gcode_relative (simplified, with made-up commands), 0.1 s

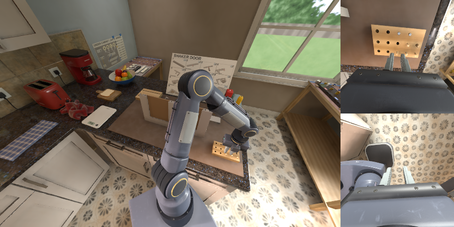R 201 -331 1125, -1 0 -100, 0 -100 0, 32. L 434 213 986, 0 -1 -100, 70 -71 1, 18. Base. Head 65 45. Camera 6 73 1594, 30 65 -70, 91 -42 0

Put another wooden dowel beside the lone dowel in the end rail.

T2 G91 G1 X-0.3 Y-0.5 Z-5.7 A0.1 B0.2 C0.0 S18.4
